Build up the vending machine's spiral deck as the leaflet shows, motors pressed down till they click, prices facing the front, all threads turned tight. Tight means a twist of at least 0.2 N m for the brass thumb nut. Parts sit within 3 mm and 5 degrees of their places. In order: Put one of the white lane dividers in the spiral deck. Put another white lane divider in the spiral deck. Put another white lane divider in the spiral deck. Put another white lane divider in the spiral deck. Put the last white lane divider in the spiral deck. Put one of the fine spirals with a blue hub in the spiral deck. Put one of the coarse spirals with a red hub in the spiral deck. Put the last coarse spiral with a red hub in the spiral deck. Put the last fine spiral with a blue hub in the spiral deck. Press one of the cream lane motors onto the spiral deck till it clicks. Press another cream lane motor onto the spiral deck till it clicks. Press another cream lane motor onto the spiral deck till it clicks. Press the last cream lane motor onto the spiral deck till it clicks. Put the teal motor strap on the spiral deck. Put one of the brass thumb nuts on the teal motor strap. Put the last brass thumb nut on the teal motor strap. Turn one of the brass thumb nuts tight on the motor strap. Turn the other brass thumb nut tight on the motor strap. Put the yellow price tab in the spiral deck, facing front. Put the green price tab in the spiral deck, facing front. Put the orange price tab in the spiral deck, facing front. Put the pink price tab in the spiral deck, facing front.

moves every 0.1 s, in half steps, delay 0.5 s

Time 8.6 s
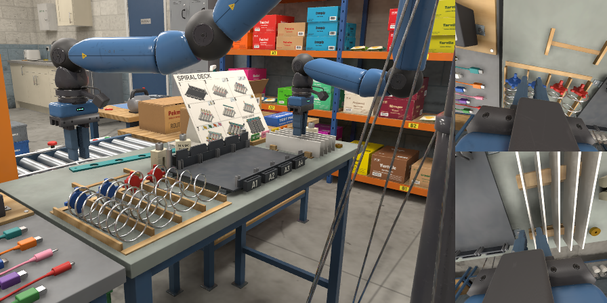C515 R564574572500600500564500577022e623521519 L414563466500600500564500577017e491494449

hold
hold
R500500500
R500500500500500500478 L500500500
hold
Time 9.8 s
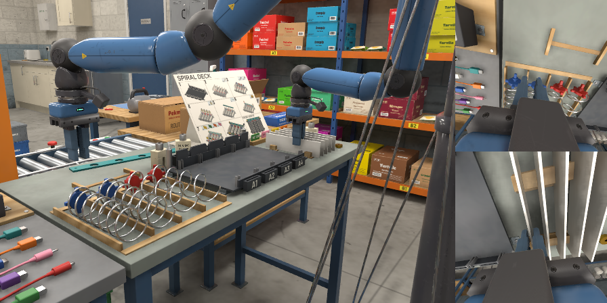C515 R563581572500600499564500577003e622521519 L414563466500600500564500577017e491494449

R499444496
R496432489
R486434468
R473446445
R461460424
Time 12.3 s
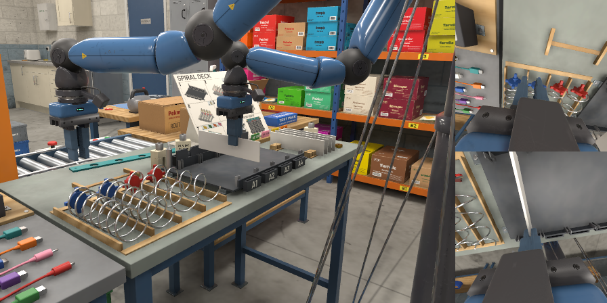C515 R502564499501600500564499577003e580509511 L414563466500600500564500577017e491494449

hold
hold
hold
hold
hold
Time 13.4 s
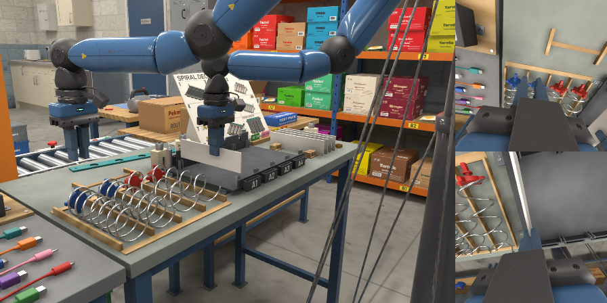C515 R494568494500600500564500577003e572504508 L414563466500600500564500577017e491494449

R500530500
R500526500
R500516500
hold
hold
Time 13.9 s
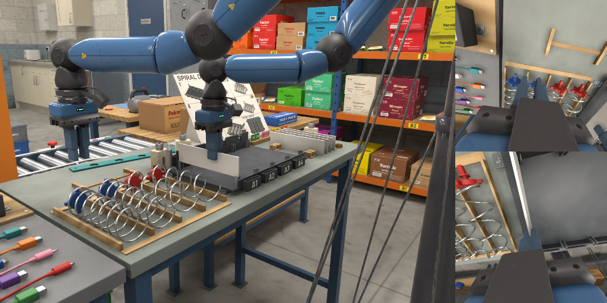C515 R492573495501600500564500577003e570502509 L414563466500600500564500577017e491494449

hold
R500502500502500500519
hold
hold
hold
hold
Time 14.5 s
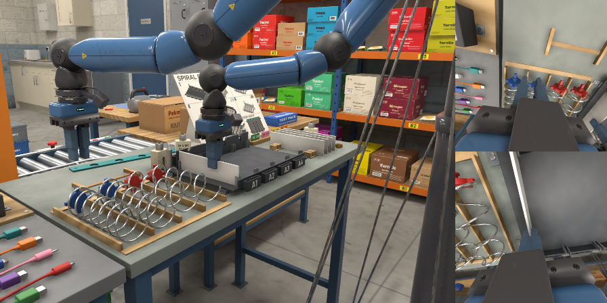C515 R492578495501600499564500577003e569502509 L414563466500600500564500577017e491494449

hold
R502490498
R500472498
R503454505
R513442515
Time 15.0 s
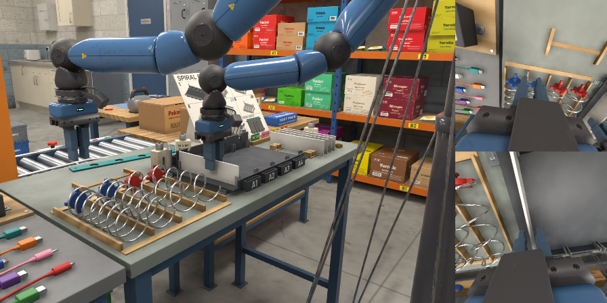C515 R492578495501600500564500577022e569502508 L414563466500600500564500577017e491494449

R530446531
R548456553
R563468570
R570480576
R573490579
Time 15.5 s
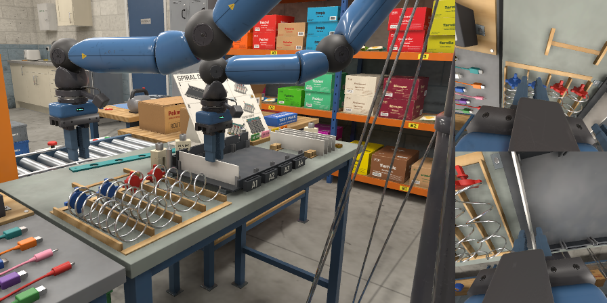C515 R493569497500600500564500577022e572504509 L414563466500600500564500577017e491494449

R573496579
R571500578
R571504578
R571506578
R573508579
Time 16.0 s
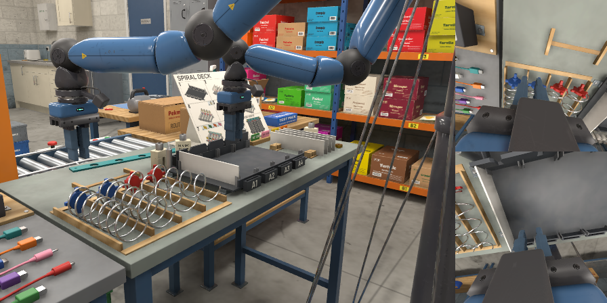C515 R510561514500600500564500577022e589514517 L414563466500600500564500577017e491494449

R571510578
R569512578
R570512576
R572514576
R569516578
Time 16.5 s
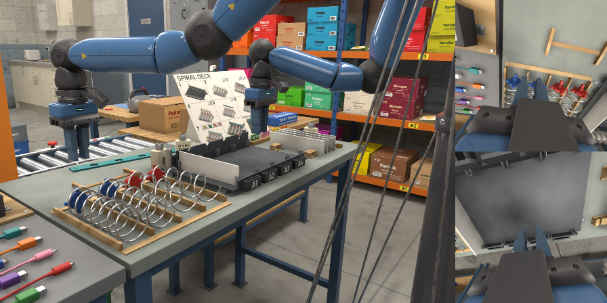C515 R529562536500600500564500577022e606519521 L414563466500600500564500577017e491494449

R569516578
R569518578
R568520576
R561520568
R552520556
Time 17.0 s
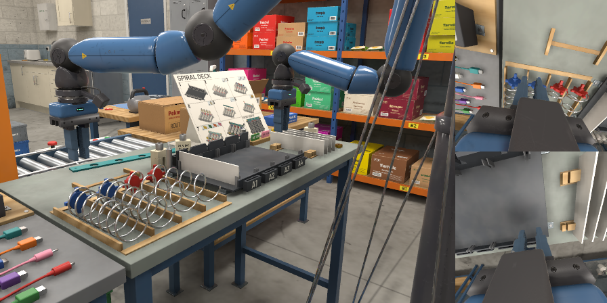C515 R548566557500600500564500577022e618520521 L414563466500600500564500577017e491494449

R535518538
R516516520
R505512507
hold
R500500500
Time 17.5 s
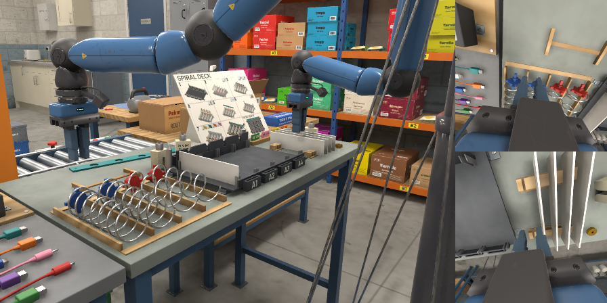C515 R566571576500600500564500577022e622521520 L414563466500600500564500577017e491494449

hold
hold
hold
hold
hold
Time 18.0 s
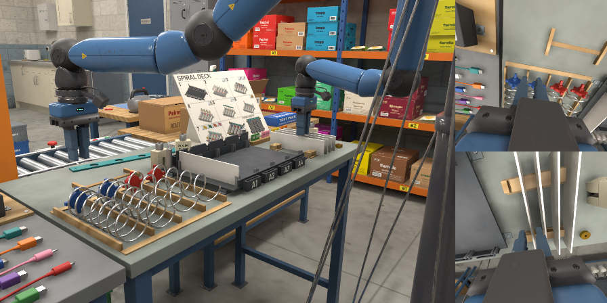C515 R568573578500600500564500577022e622521520 L414563466500600500564500577017e491494449

R500510500
R502522500
R502530500
R502532500
R502524500
R500516500
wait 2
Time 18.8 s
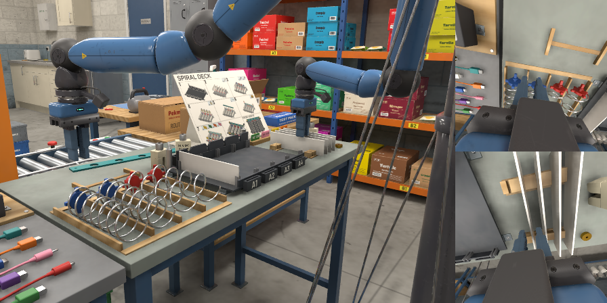C515 R568576578500600500564500577022e622521520 L414563466500600500564500577017e491494449

hold
hold
R502500498500500500478
hold
hold
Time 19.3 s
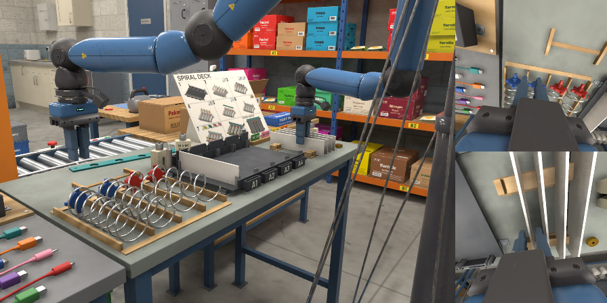C515 R568581578500600500564500577022e622521520 L414563466500600500564500577017e491494449

hold
hold
hold
R500496500
R500482500
R498462500
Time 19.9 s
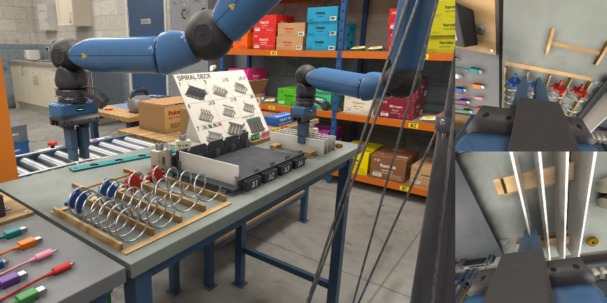C515 R568581578500600500564500577003e622521519 L414563466500600500564500577017e491494449

R498440491
R492424480
R482424459
R470434439
R461452422
R454466417
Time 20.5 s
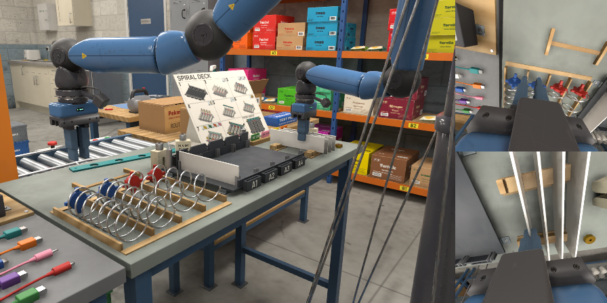C515 R568576578500600500564500577003e622521519 L414563466500600500564500577017e491494449

R448478416
R444486417
R440494416
R435498419
R433502421
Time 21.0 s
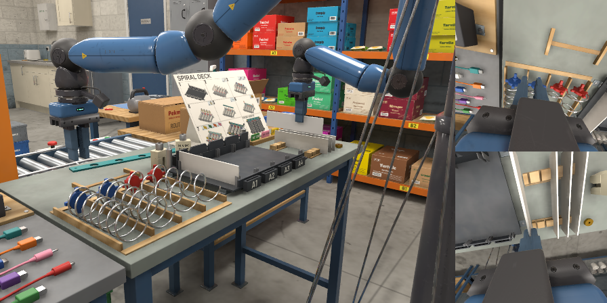C515 R561558563501600501564499577003e623521518 L414563466500600500564500577017e491494449

R428506424
R426510425
R425514429
R422516433
R420520434
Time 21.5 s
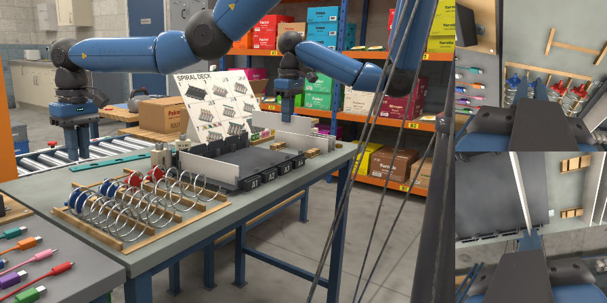C515 R544556541501600501564499577003e616520520 L414563466500600500564500577017e491494449

R421524440
R423528447
R435530460
R451528471
R473524484
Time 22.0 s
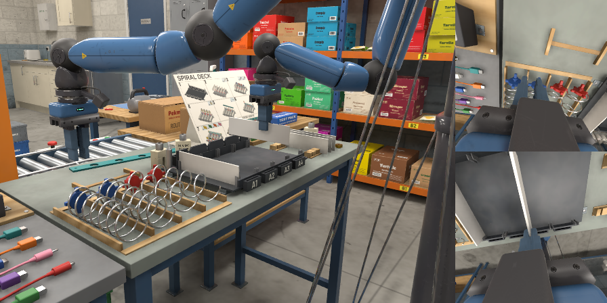C515 R524559521501600501564499577003e600517518 L414563466500600500564500577017e491494449

R491518496
R500510500
hold
hold
hold
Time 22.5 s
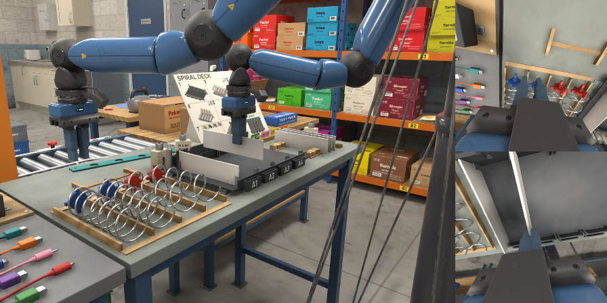C515 R507566510501600500564499577003e586512515 L414564466500600500564500577017e491494449

hold
hold
hold
R495506505
R492514509500502502500
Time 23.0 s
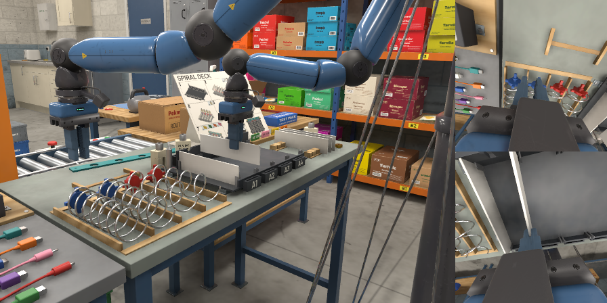C515 R507568510500600500564500577003e586513515 L414563466500600500564500577017e491494449

R492518507
R497524504
R500528500
R500530500
R500524500
R500514500
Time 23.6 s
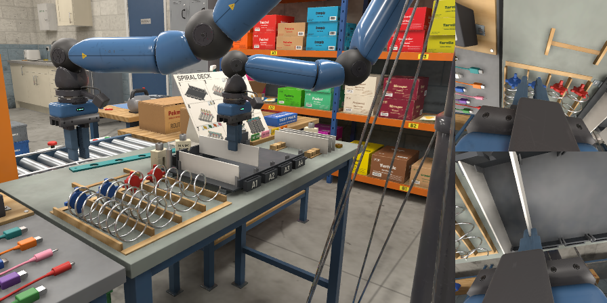C515 R506571511500600500565500576003e585512516 L414563466500600500564500577017e491494449

R500506500
hold
R500502500500500500500
hold
hold
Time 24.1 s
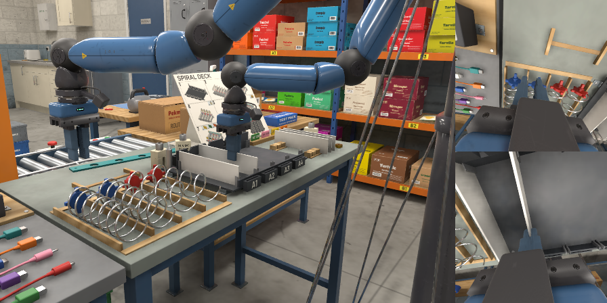C515 R506578511500600500564500576003e585512516 L414563466500600500564500577017e491494449

R500502500500500500519
hold
hold
hold
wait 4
R502488498
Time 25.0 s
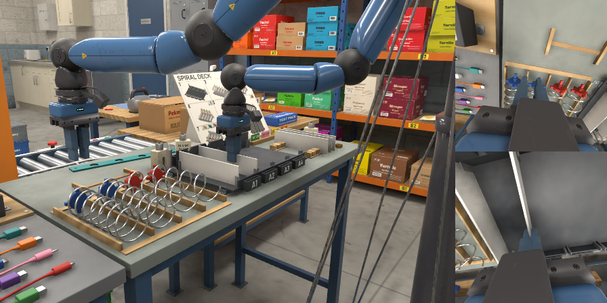C515 R505578511500600500564500577005e585512516 L414563466500600500564500577017e491494449

R502472500
R503454505
R512442513
R527444528
R547454551
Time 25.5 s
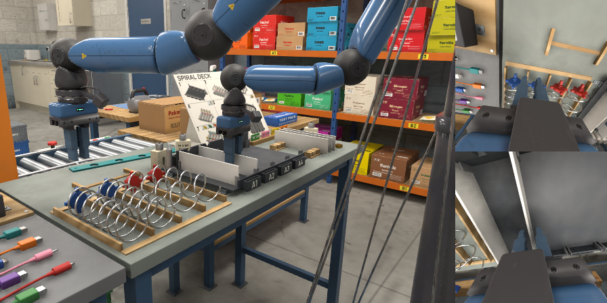C515 R506577511500600500564500577022e585512516 L414563466500600500564500577017e491494449

R563468568
R570482574
R572492576
R571498578
R571502578
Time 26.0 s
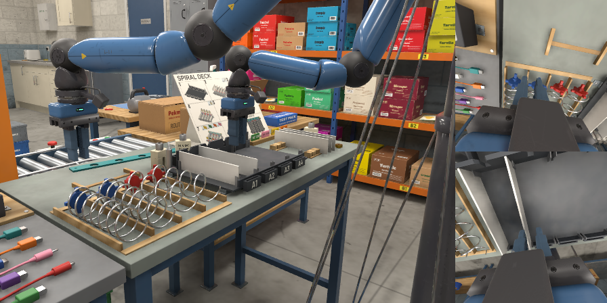C515 R511564517500600500564500577022e591515518 L414564466500600500564500577017e491494449

R572506576
R572508576
R572510576
R570512576
R569514578
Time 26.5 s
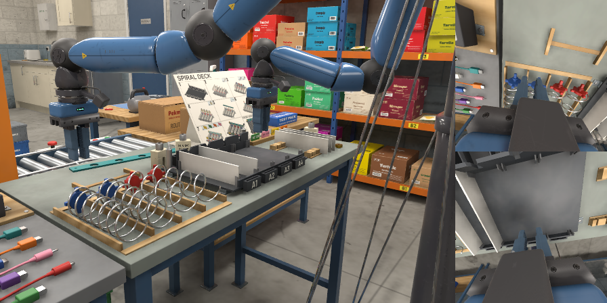C515 R530561538500600499564501577022e607519522 L414563466500600500564500577017e491494449

R569516578
R570518576
R570520576
R568522576
R562524566
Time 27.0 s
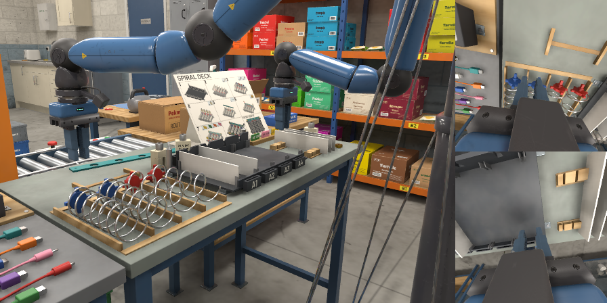C515 R550564559500600499564501577022e618520521 L414563466500600500564500577017e491494449

R550522553
R535520538
R516516520
R505512507
hold
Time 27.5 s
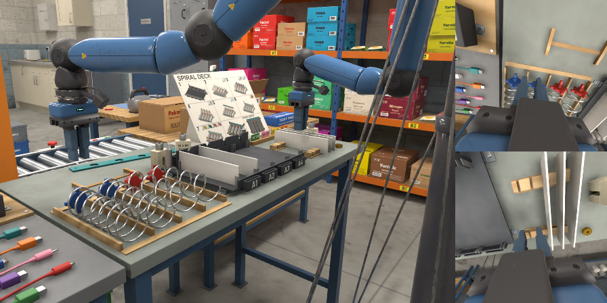C515 R568570579499600499564501577022e622521520 L414563466500600500564500577017e491494449

R500500500
hold
hold
hold
hold
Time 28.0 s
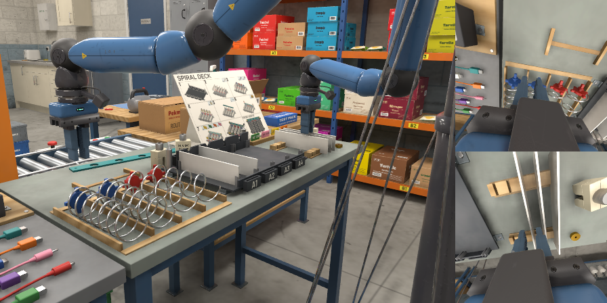C515 R573573584500600500564500577022e621521521 L414563466500600500564500577017e491494449

hold
R500510500
R500522500
R502530498
R502530500
R502524500
R500514500
R500506498
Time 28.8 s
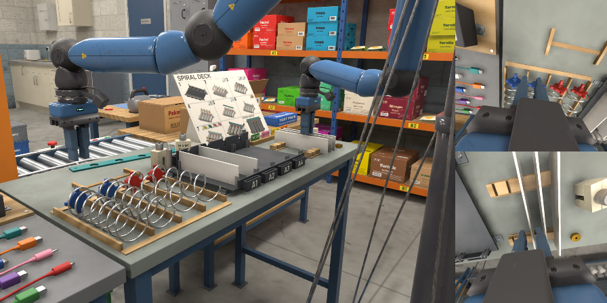C515 R573576584500600500564500577022e621521521 L414563466500600500564500577017e491494449

R500502500
R500500500
hold
hold
R500500500500498500478
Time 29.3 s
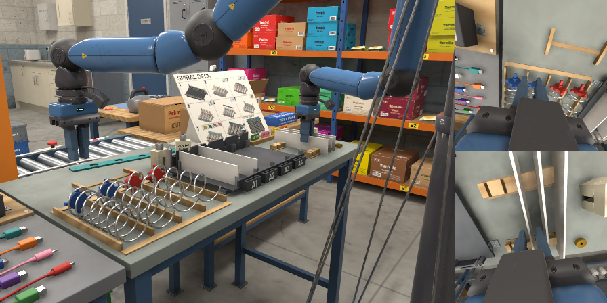C515 R573581584500600500564500577022e622521521 L414563466500600500564500577017e491494449

hold
hold
hold
hold
hold
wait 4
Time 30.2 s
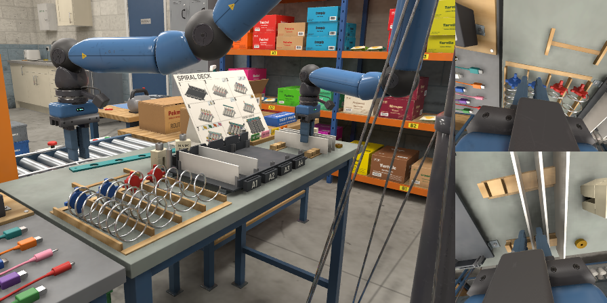C515 R573581584500600500564500577022e622521521 L414563466500600500564500577017e491494449

R500490500
R500472500
R500454498
R501442496
R495442483
R484450460
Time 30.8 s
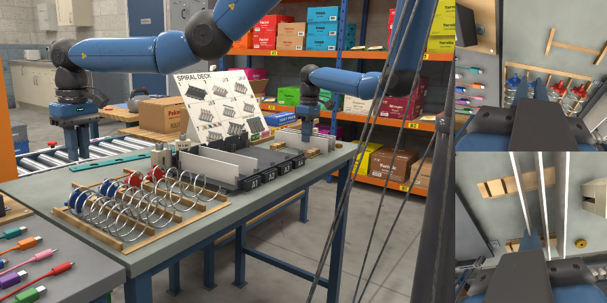C515 R573581584500600500564500577003e622521521 L414563466500600500564500577017e491494449

R472464437
R461474422
R453482414
R447488413
R442494416
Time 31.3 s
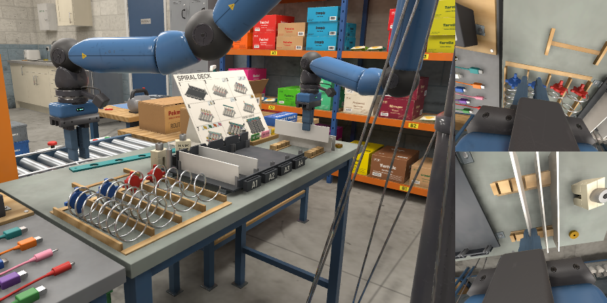C515 R572568581500600500564500577003e622521519 L414563466500600500564500577017e491494449

R437498419
R432500422
R428502426
R425506429
R422508433
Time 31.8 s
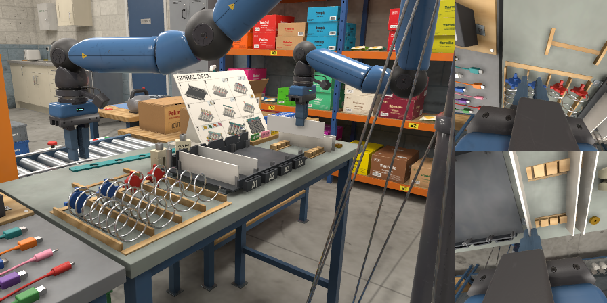C515 R560562560500600501564499577003e625521517 L414563466500600500564500577017e491494449

R419510436
R416510442
R422512453
R436514466
R457514479
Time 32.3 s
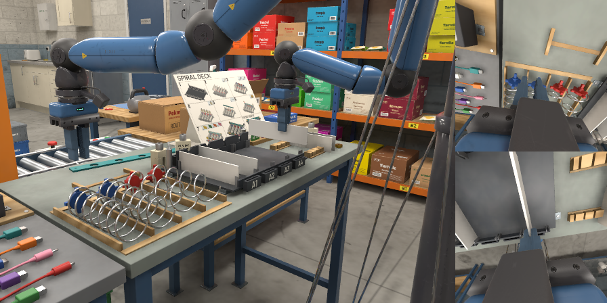C515 R541563539501600500564499577003e615520520 L414563466500600500564500577017e491494449

R478512489
R493510496
hold
hold
hold
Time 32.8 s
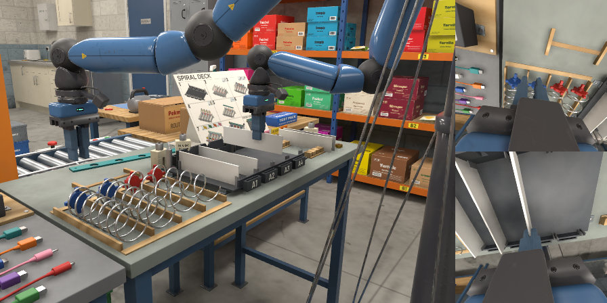C515 R522567526501600500564500577003e600517520 L414564466500600500564500577017e491494449

hold
hold
hold
hold
R497506505500502500500
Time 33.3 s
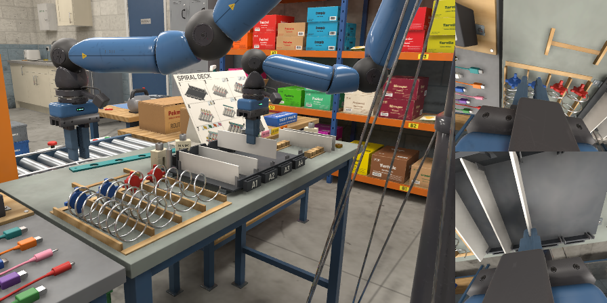C515 R520568525500600500564500577003e599517520 L414563466500600500564500577017e491494449

R494512509
R494518507
R497524504
R500528500
R500530500
R502524500
R502514500
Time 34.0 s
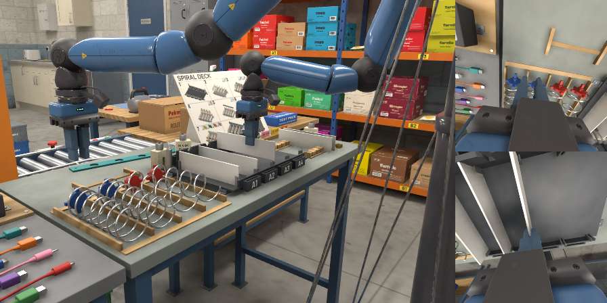C515 R519571527500600500564500577003e598517520 L414563466500600500564500577017e491494449

R500508500
R500502500
hold
hold
R500500500500502500519
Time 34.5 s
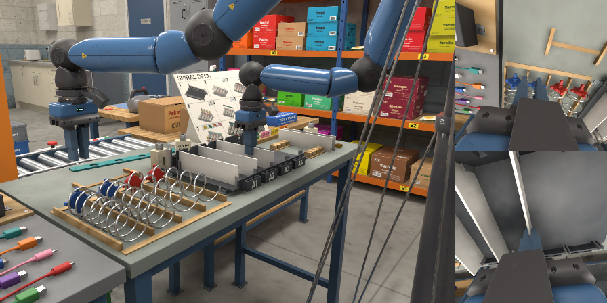C515 R519578527500600500564500577003e598517520 L414563466500600500564500577017e491494449

hold
hold
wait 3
R502490498
R502474498
R504456503
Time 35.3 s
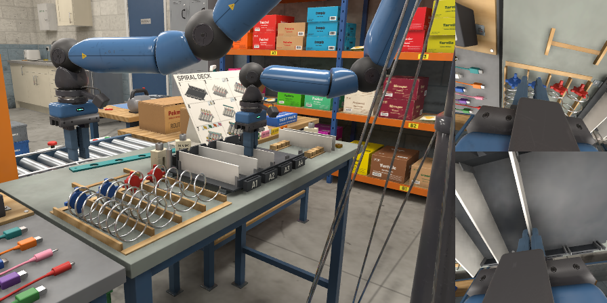C515 R519578527500600500565500576021e598517520 L414563466500600500564500577017e491494449

R510440512
R527440528
R547452549
R562468564
R568482574
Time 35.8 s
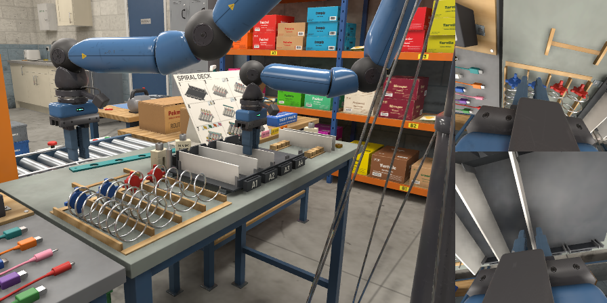C515 R519574527500600500565500576022e599517520 L414563466500600500564500577017e491494449

R572494576
R572500576
R572506574502498498500
R570510574
R570512576
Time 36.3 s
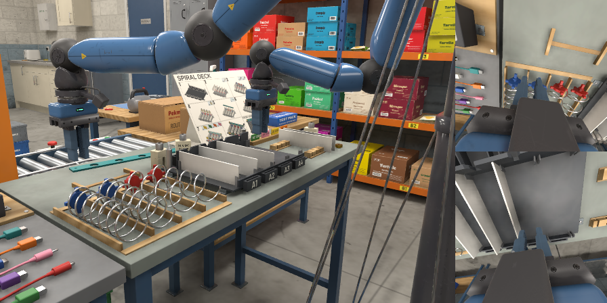C515 R530562539500600499565501576022e608519522 L414563466500600500564500577017e491494449

R570514576
R572516576
R572520576
R570522574
R567524571
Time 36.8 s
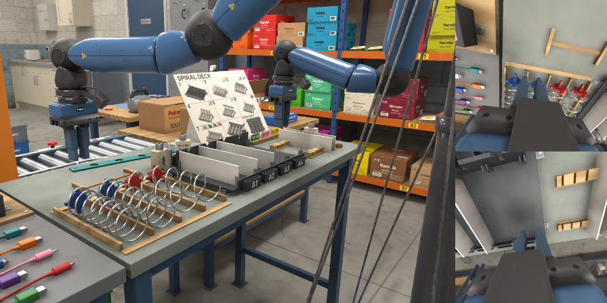C515 R549562559500600500564500577022e618520521 L414563466500600500564500577017e491494449

R560524564
R548524553
R533522538
R516518520
R505512505
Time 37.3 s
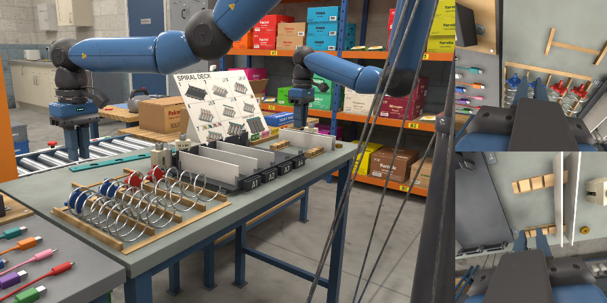C515 R568567580500600500564500577022e621521521 L414563466500600500564500577017e491494449

R502504500
hold
hold
hold
hold
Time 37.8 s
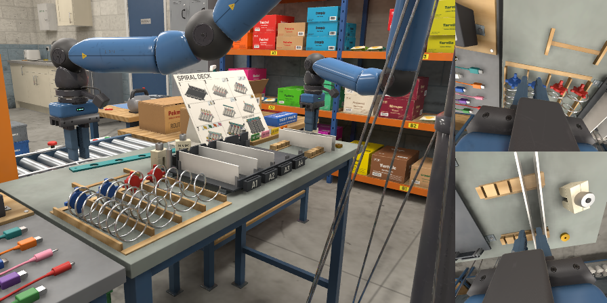C515 R578573590500600500564500577022e621520523 L414563466500600500564500577017e491494449

hold
R500500500
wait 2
R500510500
R500522500
R500530500
R500532500
R500524500
